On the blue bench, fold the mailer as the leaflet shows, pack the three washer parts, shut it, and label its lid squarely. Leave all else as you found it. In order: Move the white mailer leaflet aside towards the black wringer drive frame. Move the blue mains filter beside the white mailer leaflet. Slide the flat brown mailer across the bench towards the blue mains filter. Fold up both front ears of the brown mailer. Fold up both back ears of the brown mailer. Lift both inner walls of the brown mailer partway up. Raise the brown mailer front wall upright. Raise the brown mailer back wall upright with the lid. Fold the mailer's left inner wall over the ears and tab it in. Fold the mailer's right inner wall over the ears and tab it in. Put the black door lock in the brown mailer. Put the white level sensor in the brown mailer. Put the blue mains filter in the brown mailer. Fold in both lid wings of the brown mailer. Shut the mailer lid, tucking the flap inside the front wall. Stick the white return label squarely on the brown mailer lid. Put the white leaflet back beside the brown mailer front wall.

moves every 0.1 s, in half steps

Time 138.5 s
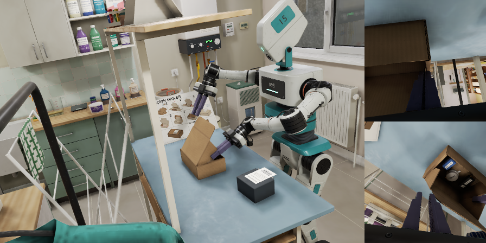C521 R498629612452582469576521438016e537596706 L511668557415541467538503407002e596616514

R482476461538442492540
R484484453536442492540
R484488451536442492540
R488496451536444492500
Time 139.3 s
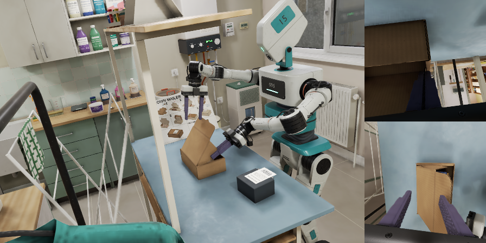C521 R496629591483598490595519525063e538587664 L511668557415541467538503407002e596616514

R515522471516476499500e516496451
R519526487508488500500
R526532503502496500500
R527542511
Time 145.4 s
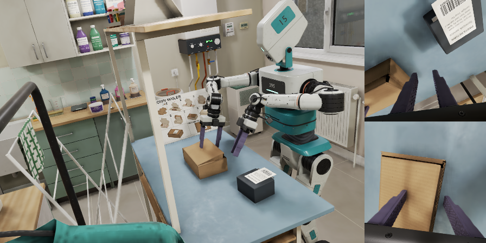C521 R512673593475596491591527532084e533606674 L537657537450585482505482402034e625594498

R504526502498500508500
R502524502
R502524502
hold
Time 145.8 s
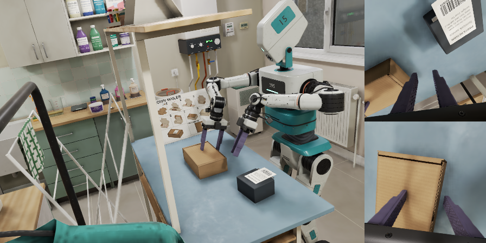C521 R512677593470595490590531531084e533608675 L537657537450585482505482402034e625594498

hold
hold
R504502494
R503492482
R502492464
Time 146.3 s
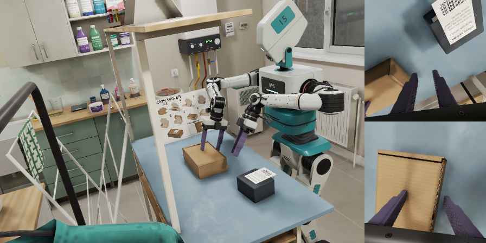C521 R512676591471595490590531531083e533608673 L537657537450585482505482402034e625594498

R496496458
R486500467
R475500479
R473500489498500502500
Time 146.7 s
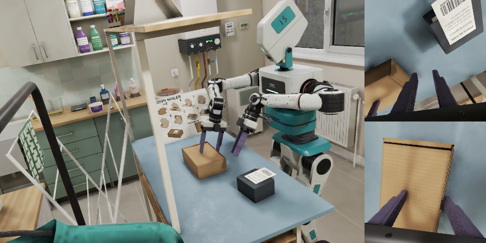C521 R509676584472595491590530531084e535608665 L537657537450585482505482402034e625594498

R478500493
R486500495
hold
hold
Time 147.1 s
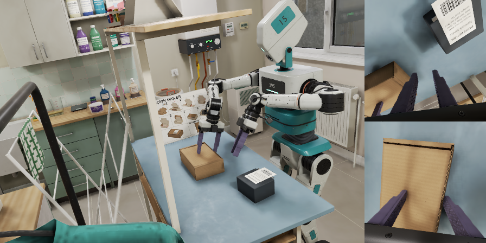C521 R507676583472595490590530531084e535608665 L537657537450585482505482402034e625594498

hold
R504482502 L503500488486512501500
R510462506e499476512 L507500476472524499500
R504452510494502496500e497470518 L510498465464530500500
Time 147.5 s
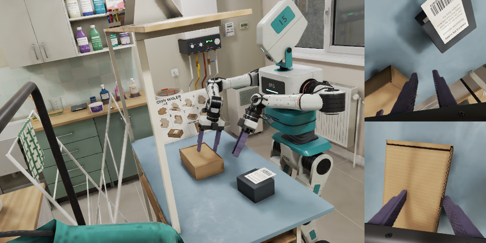C521 R508672584471595490590531531083e534606666 L537657534449583478496472404034e626594497

R491454514490504490500e496480534 L514500455460534500500
R467452528481506483500 L514500449458536500500
R446450540473508477460 L514498449456538500500e544504488
R430464549467510475460 L514500451456538498500
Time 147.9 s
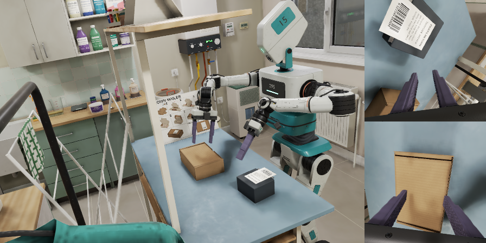C521 R499660591483595474595522521083e532604682 L541657522440573467468441426034e638596494

R422476552465510474460 L514500451456538498500
R418484550465510474460 L516500449456536500500
R420484548467510473460 L514500451460534500500
R440488537469510477460 L510500463464532500500
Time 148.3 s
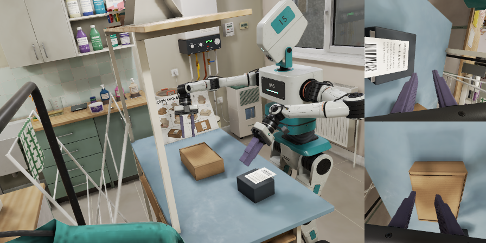C521 R484656601498589454599508511043e532610689 L544657513432563463453424455034e648601493

R461492524473508481460 L507500476468528499500
R480496511485504489460 L503500488480516499500
R494500502496502496471
hold
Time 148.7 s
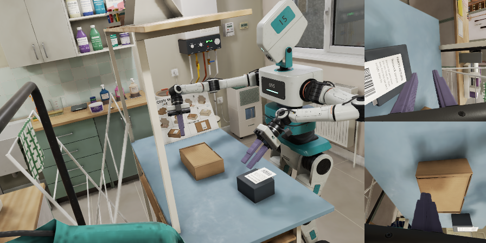C521 R478655604504582442600499507000e533613690 L545657510427558463448418475034e655604492

hold
hold
hold
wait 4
B496500500
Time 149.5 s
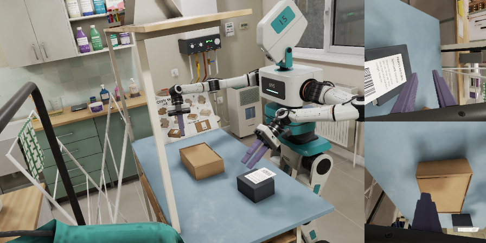C521 R478655604504582443600500507000e533613690 L545657510427558463448418474034e654604492

B484500500
L504500500 B469500501
R506494502 B456500501
B449500501
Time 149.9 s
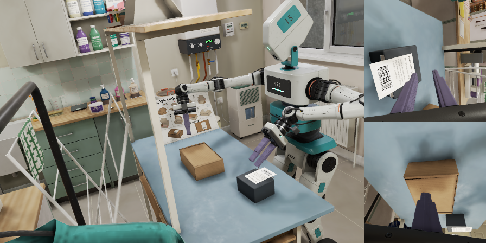C521 R489655607504582443600500507000e544613693 L556657513427558463448419474034e666604496

B448500501
B454500500
B466500500
B482500500
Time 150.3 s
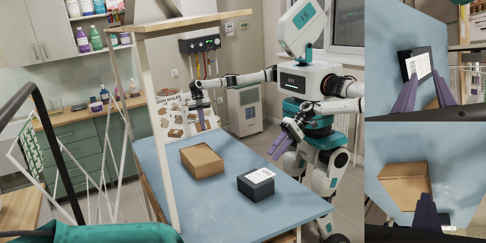C521 R509654614504582443600500507000e563613700 L576656520427558463449418474034e686604503

hold
hold
hold
hold
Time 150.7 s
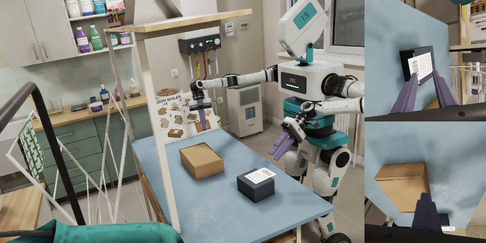C521 R509655614504582443600500507000e564613700 L576657520427558463448418474034e686604503

hold
hold
hold
L498522500
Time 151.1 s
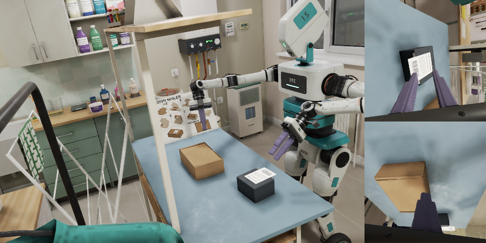C521 R510655614504582443600500507000e564613700 L576657520427558463449418474034e686604504

L496544500500502500500
L488558495
L480560491
L473546489
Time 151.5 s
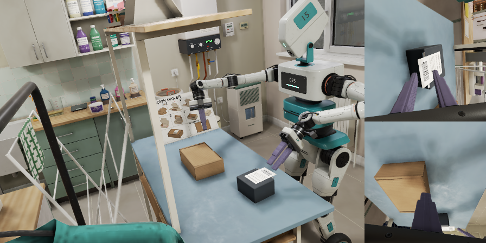C521 R510655614504582443600500507000e564613700 L573670519427558464448418474034e682606503

L473528487e476510499
L480516491
L488508495500500502466
L492494496
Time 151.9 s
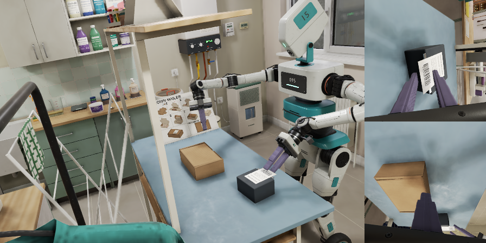C521 R510655614504582443600500507000e564612700 L569673517427557464449418474034e678607503

L496482498
hold
hold
L498510498
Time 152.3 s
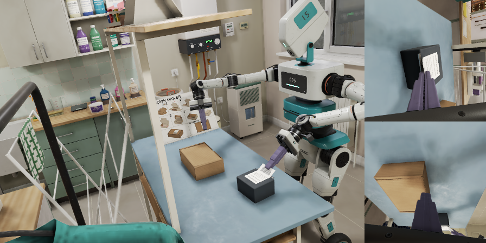C521 R510655615504582443600500507000e564612701 L569669517426556463450417475000e678607503

hold
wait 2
L498500498
L500486498
L502464500500500498500
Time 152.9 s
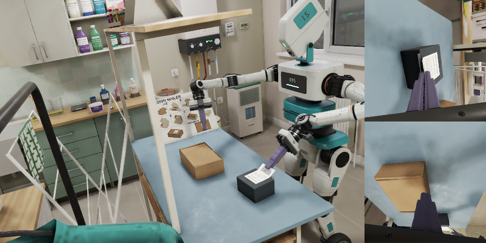C521 R510655614504582443600500507000e564613701 L569668517426557464449418474000e679606503

L504442504
L503418516
L493406532
L473432565500502500500e440456509
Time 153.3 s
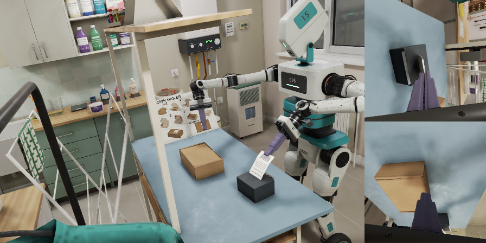C521 R510655614504582443600500507000e564612700 L569652521427557464449418474000e680602503

L454466594
L447486607500502500500
L445496611500504500500
L445498611500506500500e382478549
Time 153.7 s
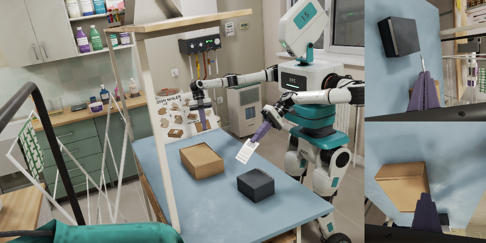C521 R510655614504582443600500507000e564613700 L558647543426557465448418476000e655594509

L445498611500506500500e391476559
L445498611500506500500e397486567
L445498611500506500500e405492572
L445498611500508502500e415494578
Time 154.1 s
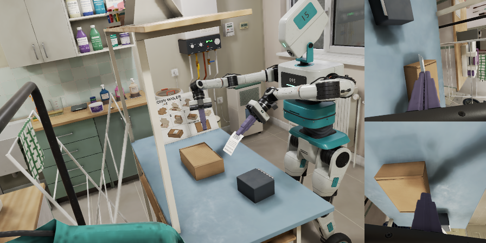C521 R510655614504582443600500507000e564612700 L546646567425558468447418478000e631590525

L445496611500508502500e426496581
L449496604500506500500e436500581
L454498594502506500500e447504574
L465498572502506500500
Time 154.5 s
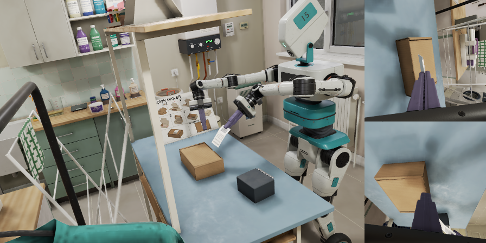C521 R510655614504582443600500507000e564613700 L534646590423558472446418480000e616590543

L476498547500506502500
L487500525
L496500508
hold
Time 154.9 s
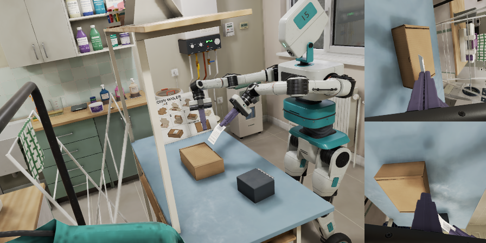C521 R510655614504582443600500507000e564613700 L531646597422557473446418481000e613591548

hold
hold
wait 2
L498500498
hold
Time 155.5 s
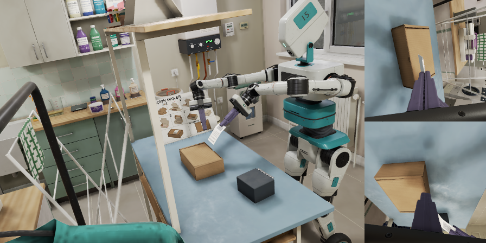C521 R510655614504582443600500507000e564613700 L531645597422557474446418481000e614591548

hold
hold
B505500500
B516500500
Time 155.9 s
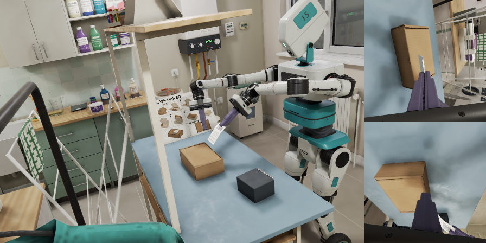C521 R509655614504582443600500507000e563613700 L530645597422557474446418482000e613591547

B532500500
L494504498 B545500500
B551500500
B550500500
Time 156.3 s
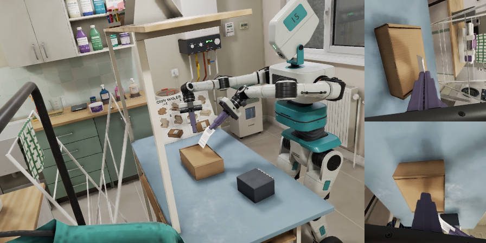C521 R492655608504582443600500507000e547613695 L513646591422557474446418481000e596591542

L502498502 B543500500
B531500500
B514500500
hold
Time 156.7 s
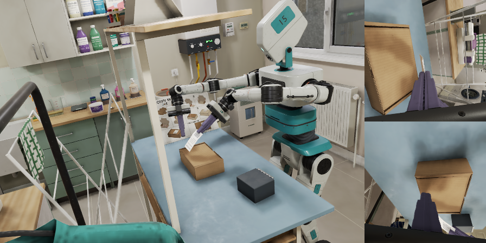C521 R478656603505582443600499507000e533612689 L499646586423558474446418481000e583591537

hold
L508522504 B501500500
L508550504
L510560506
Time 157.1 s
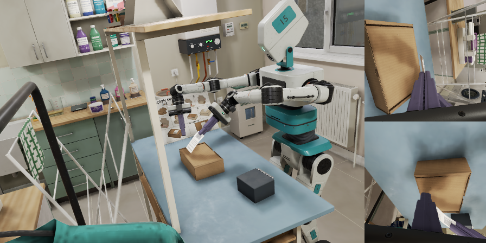C521 R479655603504582443600500507000e533612690 L501651587422557474446418481000e582594537

L516556507
L520548509
L518546505
L516544505e494516508
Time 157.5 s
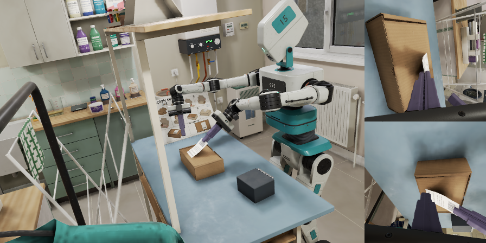C521 R479655603504582443600500507000e533613690 L505662588422557474446418482000e580600538

L514540505
L508530504
L504522500
L500510500
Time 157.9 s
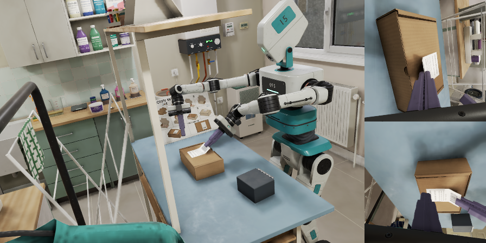C521 R479655604504582443600500507000e533613690 L507669589422557474446418482000e579603539

hold
hold
R513516471
R525532441
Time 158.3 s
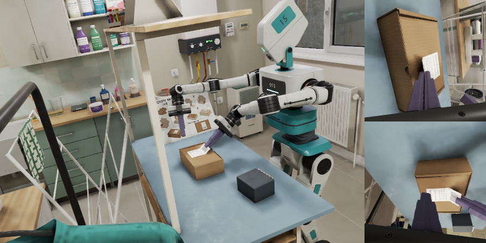C521 R480656601504582443600500507000e533613689 L507669589422557474446418481000e579603539

R534546420
R536552418
R529550435
R516546457
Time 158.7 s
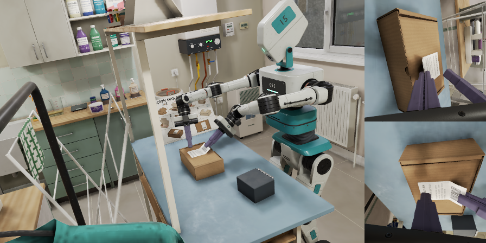C521 R487667585504582443600500507000e533619680 L507669589422557474446418481000e579603539

R507540480e501512486
R502534494
R500520500
R500518500 L500500500500500500514
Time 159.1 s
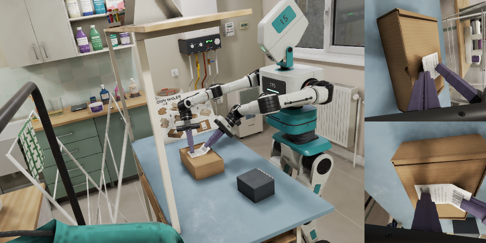C521 R488671582504581442600500507000e534621679 L507669589422557474446418482000e579603539

R500504502
R506490504
R531486511
R551490518
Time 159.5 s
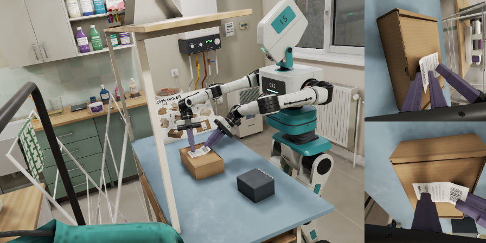C521 R491670583504582443600500507000e534620682 L507669589422557474446418481014e579603539

R541514516 L500498500
R516530507 L500498500
R504526500 L498496500
L502494502
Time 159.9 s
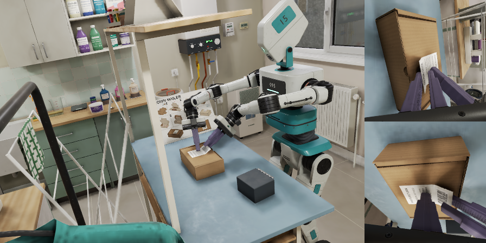C521 R496671585504581442600500507000e534622688 L507668589422557473446418482014e579603539

L506490502
L512486503
L526478509
R502518500 L538472506
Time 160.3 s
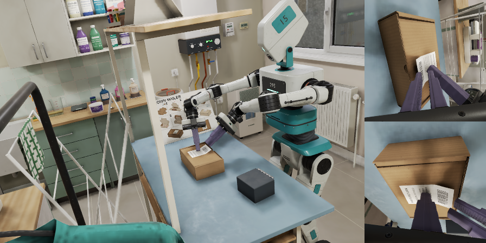C521 R496671585504581442600500507000e534623688 L511665590422557474446418482014e580601539

R504502502 L541474480
R510486504 L540478452500500498540
R533482511e499486526 L545478436502500492540e543470432
R553492518e502490544 L551474430505498482540e557464423
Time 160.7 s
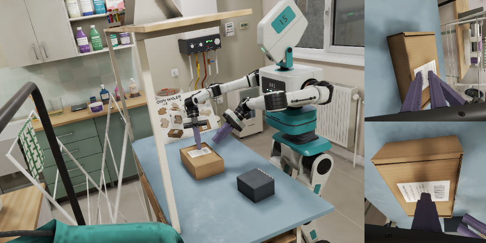C521 R500669586504582443600500507000e534621690 L520659582424559474444419481014e586596529

R543516516 L551474428509498476540e570466419
R520532507 L549476428509500472540
R506526500 L539480440509500470530
L528486459509500474500
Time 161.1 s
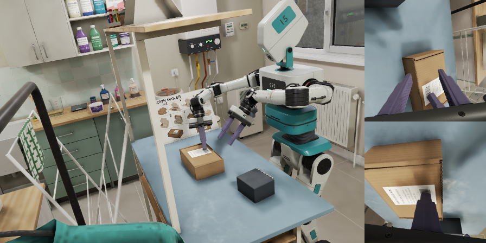C521 R506672588503581442600501506000e535622696 L531654567437575479429434476060e601590513

L513494479505498484500
hold
hold
L498502498500500500500
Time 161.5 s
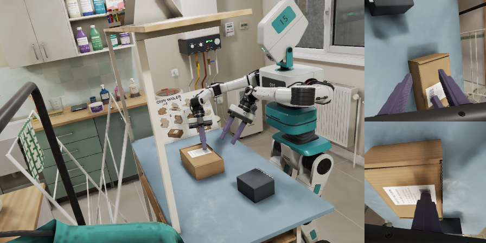C521 R506672588503581442600500507000e535622696 L533653565443580480425440474060e604589511

hold
R502512500 L502500496502498500500
R502494498 L509496480508486498500
R502470502 L518490459516474497500
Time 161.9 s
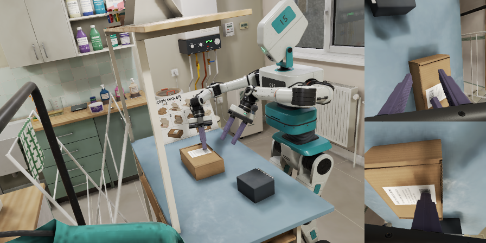C521 R506672588504582443600500507000e535622695 L534653562444581480425441469060e606589510

R501438514 L529482439520466497500
R500420534500502500500 L541476422522460497500e568500459
R499414564498510498500 L544476414524458495500e578502458
R500414590496518494500 L544474410526458495500e582508462
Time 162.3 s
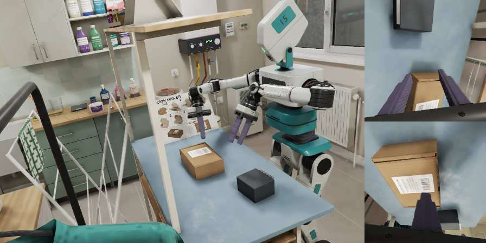C521 R506656596502581442600499503000e535615702 L542648546452585479437451440060e620590501

R499418604494524490500 L544474410526456495500e579514468
R499420608491528488540 L544474410526454495500e573512477
R501422608489530488540 L544476410526452495500e567512483
R501422608489534488540 L544476410526452495500e561514487
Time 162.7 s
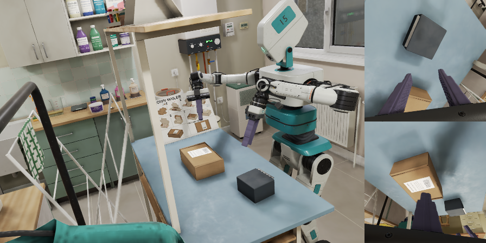C521 R506638620495577437598492483005e544610724 L552642526462591483462468413060e638593495

R499422608489536486540 L544476410524456495500e560516489
R499422606489536486523 L544476410524456495500e552512494
R499422606489536486500 L540476416524458495500
R499424610489538484500 L537480424522460495500
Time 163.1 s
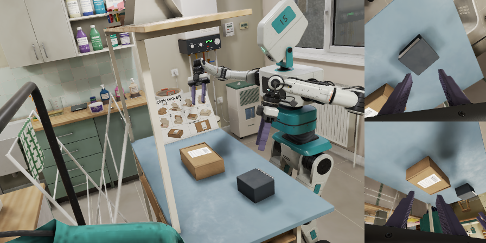C521 R505620643484573434588481457050e558606741 L561637507470595490493488401060e649596493

R493436614489538484500 L529484441520464495500
R485450621489538486500 L520488459516468495500
R478472625489538486500 L509494480508482498500
R472488627489536488500 L502498494502494500500
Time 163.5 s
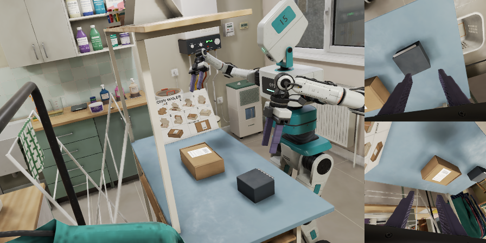C521 R502609673470569434567466434050e575606753 L566634497474597496515500401060e652598493

R468500628489536488500
R468504628489536488500
R466506628491532488500
R466506628492530490500
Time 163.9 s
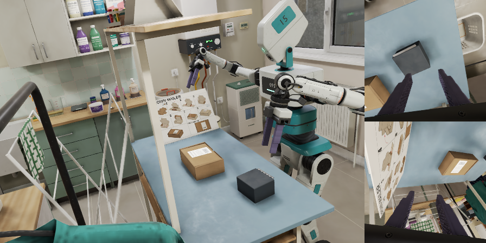C521 R495609699461567437547456424050e582606756 L566634497474597496515500401060e652598493

R466506626494528490500
R469504620496522492500
R474504595498512496500
R481504567
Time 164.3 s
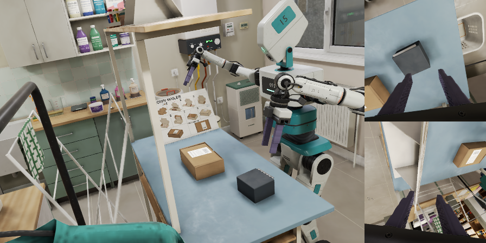C521 R488611726455566441532450420050e581606755 L566634497474597496515500401060e652597493

R488502535
R496502510
hold
hold
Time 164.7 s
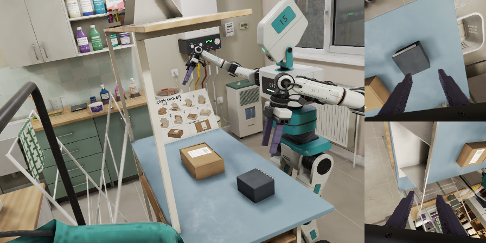C521 R488611729455567441532450419050e580606755 L566634497474597496515500401060e652597493

hold
hold
R489512488
R481526477
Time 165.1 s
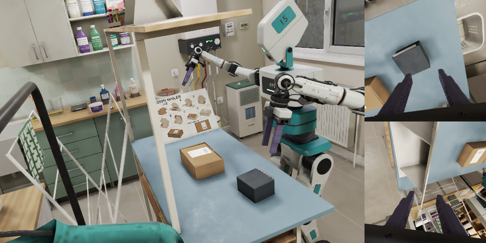C521 R486613727455567441532451419050e580606755 L566634497474597496515500401060e652597493

R472540465
R468546459
R466548455
R466548455
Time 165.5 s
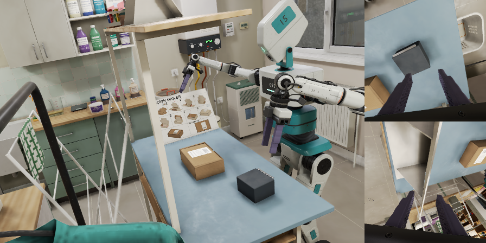C521 R479623718455567441532451419050e579607755 L566634497474597496515500401060e652597493

R466548457
R468546459
R477536469
R485522483
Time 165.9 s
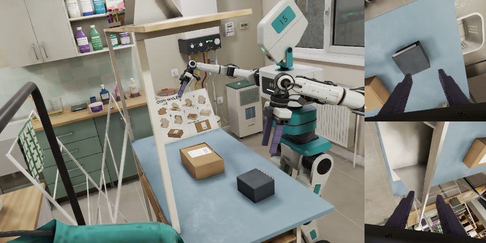C521 R473632710455567441532451419050e576608753 L566634497474597496515500401060e652597493

R494510492
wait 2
R500500500500500500460
R500500500500500500460
R500500500500500500460
